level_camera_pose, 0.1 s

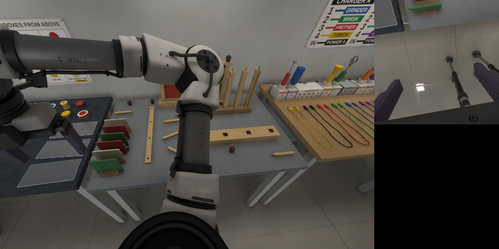R -304 289 193, 0 100 0, 98 0 21, 110. Base. Head -12 46. Camera 1362, 0 72 70, 100 0 0
R424572298500600500598500521110 B500500500 E500500

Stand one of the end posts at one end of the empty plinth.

R424567298500600500598500521110
